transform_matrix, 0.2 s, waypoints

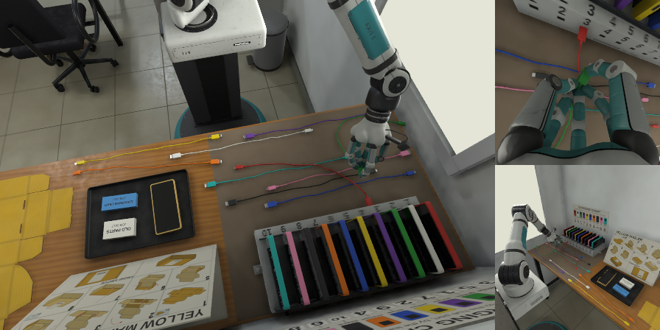R 618 405 890, 52 -16 -84, -56 -81 -19, 4, tips 0 -12 146, 36 -13 147, 11 8 145, 2 3 148, -5 -3 150. Base. Camera 843 25 1599, -38 6 -92, 20 98 -2
matrix: 0.646 -0.559 0.520 0.618 -0.567 -0.807 -0.163 0.405 0.511 -0.189 -0.839 0.890; gripper: 0.004; thumb: 0.000 -0.012 0.146; index: 0.036 -0.013 0.147; middle: 0.011 0.008 0.145; ring: 0.002 0.003 0.148; little: -0.005 -0.003 0.150
base: 0.000 0.000 0.000

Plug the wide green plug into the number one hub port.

matrix: 0.704 -0.429 0.566 0.633 -0.451 -0.886 -0.109 0.439 0.548 -0.179 -0.817 0.882; gripper: 0.000; thumb: 0.000 0.000 0.139; index: 0.019 -0.006 0.140; middle: -0.001 -0.001 0.136; ring: 0.011 -0.016 0.135; little: 0.018 0.006 0.136
